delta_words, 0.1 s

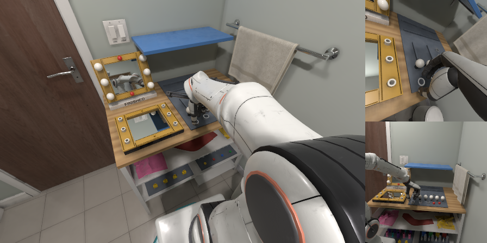R 67 523 554, 0 100 -1, 25 1 97, 40, tips 21 36 177, 34 97 178, 9 97 178, -14 57 94, -31 56 84. Base. Head -20 45. Camera 584, 0 71 71, 100 0 0

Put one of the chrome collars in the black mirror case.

R down 4 away 1 close 1t500500500i500499500m500499500r500500500l501500499 B500500500 E500500
